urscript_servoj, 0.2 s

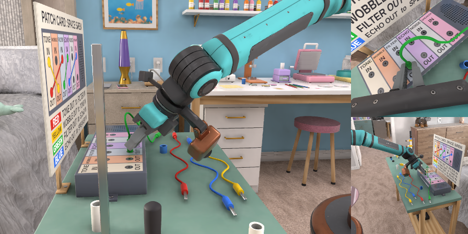R joints -25 18 99 -45 40 -107, 863 269 73, 62 -21 -76, -32 -95 0, 12. Camera 726 934 300, 6 -97 -24, -100 -6 1
servoj([-0.4436, 0.3059, 1.7328, -0.7807, 0.7058, -1.8636])
rq_move(227)

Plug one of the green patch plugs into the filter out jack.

servoj([-0.4430, 0.3039, 1.7341, -0.7824, 0.7003, -1.8587])
rq_move(192)
